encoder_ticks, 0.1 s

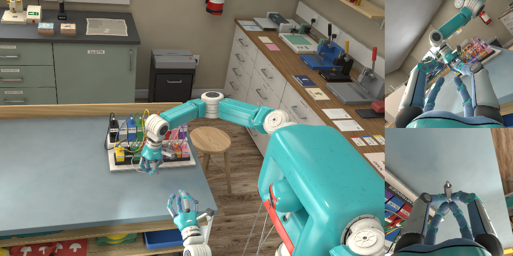R joints 48 67 -45 95 76 -88 23, 482 -393 103, 7 0 -100, 98 21 7, 7, tips 0 -12 122, 14 0 122, 0 8 119, -8 0 119. L joints 61 20 -84 81 -131 -33 -75, 416 -156 185, 8 -96 25, -100 -8 0, 30, tips 0 22 123, 22 0 123, 0 -22 123, -22 0 123. Torso joints 512. Base. Camera 710 752 1123, -26 -78 -56, -97 23 12
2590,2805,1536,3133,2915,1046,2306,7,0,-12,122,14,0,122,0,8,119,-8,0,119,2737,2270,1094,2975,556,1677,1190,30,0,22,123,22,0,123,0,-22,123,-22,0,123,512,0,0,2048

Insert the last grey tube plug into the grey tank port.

2640,2811,1566,3173,2964,937,2554,0,0,-7,119,2,0,115,0,4,117,-2,0,116,2764,2198,1105,2909,566,1693,1197,31,0,21,124,23,0,123,0,-23,123,-22,0,123,512,0,0,2048
